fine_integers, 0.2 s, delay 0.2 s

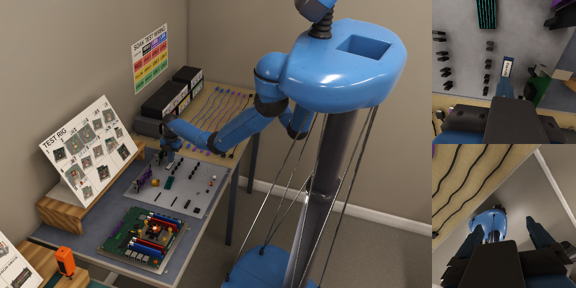R 360 -411 95, 0 0 -100, -29 -96 0, 94. L 605 104 29, 0 0 -100, 97 24 0, 0. Base. Camera -344 1247 1178, 42 -70 -58, -83 -55 5
36002,-41108,9544,-31035,4642,-36,9400,60515,10398,2894,-19340,-24749,72,0,0,0,0

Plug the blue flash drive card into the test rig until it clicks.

35978,-41108,9543,-31035,4642,-38,9400,60775,9981,4139,-19349,-24754,64,3367,6,-9,-1
